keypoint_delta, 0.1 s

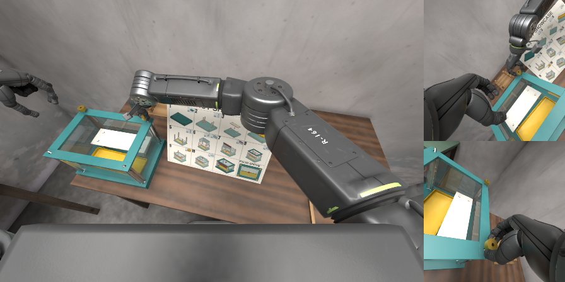R -249 450 383, 0 100 2, -76 -1 65, 17, tips 12 22 104, 20 52 105, 5 53 105, -9 36 47, -18 35 43. L -406 280 270, 0 100 1, -42 1 -91, 34, tips 13 -16 105, 20 -62 105, 5 -63 105, -8 -34 56, -19 -34 49. Base. Head 0 58. Camera 667, 0 85 52, 100 0 0

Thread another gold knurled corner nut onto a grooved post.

R501500502488499510511500491t502519494i498491496m500492497r500500499l500500500 L500500501499501499499501499t500500500i500501500m500500500r500500500l500500499 B500500500
